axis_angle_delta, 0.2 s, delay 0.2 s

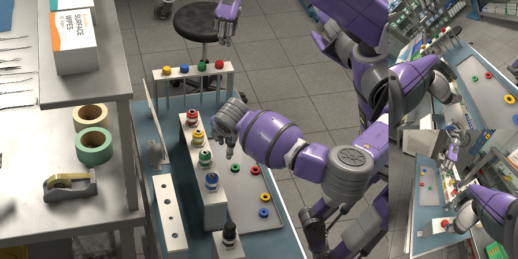R 375 -288 274, 0 -1 -100, 56 83 0, 40, tips 15 19 124, 24 74 125, 6 74 126, -9 41 66. L 464 72 173, 0 2 -100, 3 100 2, 39, tips 15 -19 125, 24 -74 125, 6 -74 125, -10 -40 66. Base. Camera 773 1155 1268, -15 -72 -68, -98 19 1

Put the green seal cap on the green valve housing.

right position: 0.0 0.0 0.0; gripper: 4.0; thumb: 0.0 0.0 0.0; ring: 0.0 0.0 0.0
left position: -3.6 -5.0 -2.5; rotation: -0.02 -0.01 1.00 29.6; gripper: 3.9; thumb: 0.0 0.0 0.0; middle: 0.0 0.0 0.0; ring: 0.0 0.0 -0.1
